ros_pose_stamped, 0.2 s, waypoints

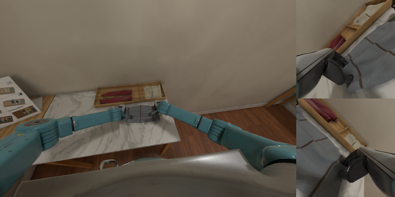R 489 -127 855, 0 0 -100, 100 1 0, 19, tips 16 33 122, 21 66 124, 4 69 124. L 484 126 855, 0 0 -100, -100 0 0, 33, tips 16 -25 124, 21 -73 125, 4 -74 124. Base. Camera 97 -10 1534, 60 -8 -79, -13 -99 0
right_pose: {position: {x: 0.4888, y: -0.1275, z: 0.8546}, orientation: {x: 0.705, y: 0.710, z: -0.002, w: 0.000}}
right_gripper: {position: 0.0189}
right_thumb: {thumb_x: 0.0161, thumb_y: 0.0335, thumb_z: 0.1217}
right_index: {index_x: 0.0210, index_y: 0.0655, index_z: 0.1240}
right_middle: {middle_x: 0.0040, middle_y: 0.0692, middle_z: 0.1242}
left_pose: {position: {x: 0.4840, y: 0.1255, z: 0.8551}, orientation: {x: 0.708, y: -0.706, z: 0.000, w: 0.000}}
left_gripper: {position: 0.0331}
left_thumb: {thumb_x: 0.0159, thumb_y: -0.0253, thumb_z: 0.1236}
left_index: {index_x: 0.0206, index_y: -0.0732, index_z: 0.1251}
left_middle: {middle_x: 0.0042, middle_y: -0.0735, middle_z: 0.1243}
base: {forward: 0.0000, left: 0.0000, turn_left: 0.000}

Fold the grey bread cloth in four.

right_pose: {position: {x: 0.4894, y: -0.1272, z: 0.8632}, orientation: {x: 0.705, y: 0.709, z: -0.001, w: 0.001}}
right_gripper: {position: 0.0415}
right_thumb: {thumb_x: 0.0151, thumb_y: 0.0192, thumb_z: 0.1243}
right_index: {index_x: 0.0210, index_y: 0.0737, index_z: 0.1251}
right_middle: {middle_x: 0.0040, middle_y: 0.0742, middle_z: 0.1253}
left_pose: {position: {x: 0.4852, y: 0.1263, z: 0.8623}, orientation: {x: 0.708, y: -0.706, z: -0.001, w: -0.001}}
left_thumb: {thumb_x: 0.0155, thumb_y: -0.0243, thumb_z: 0.1239}
left_index: {index_x: 0.0208, index_y: -0.0720, index_z: 0.1251}
left_middle: {middle_x: 0.0042, middle_y: -0.0717, middle_z: 0.1248}
base: {forward: -0.0003, left: 0.0000, turn_left: 0.000}
